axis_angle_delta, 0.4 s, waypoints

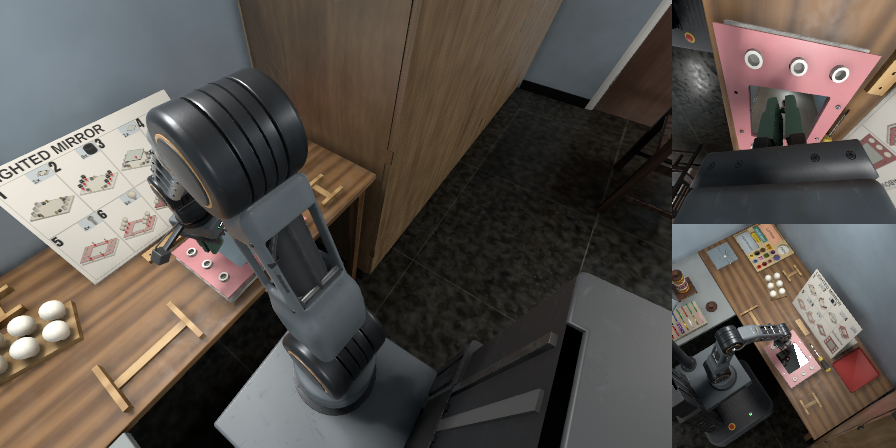R 427 -43 885, -1 0 -100, 94 34 -1, 8. Base. Head -55 53. Camera -17 106 1454, 35 -50 -80, -82 -57 0

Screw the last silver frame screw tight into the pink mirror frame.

position: -5.8 -2.2 -1.0; rotation: 0.01 0.00 1.00 32.7; gripper: 0.0
head: 0.1 0.0
